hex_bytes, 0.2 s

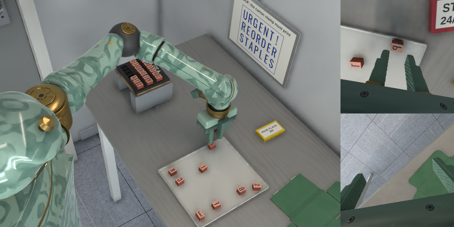R 106 804 143, 0 100 0, 2 0 100, 110. L 140 1006 796, 0 100 -1, 85 0 52, 27. Base. Camera 1066, 0 75 66, 100 0 0

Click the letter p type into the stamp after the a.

8008008008008008000008217FB8E2800800800C14800800800
